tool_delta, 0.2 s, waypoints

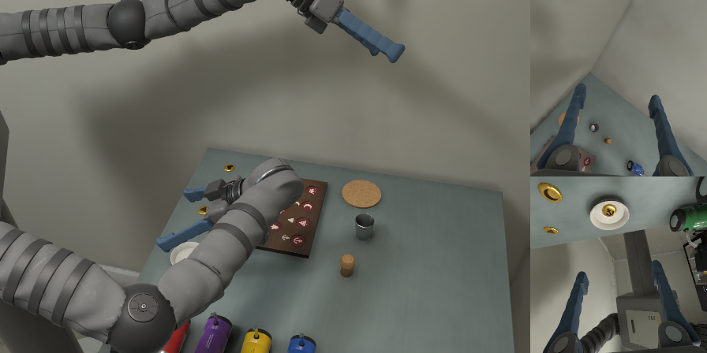R -202 791 731, -80 56 22, -26 0 -96, 124. L 205 505 881, 81 54 -21, 5 -43 -90, 124. Camera 1724, -2 68 73, 100 3 0

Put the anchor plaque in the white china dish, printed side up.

done
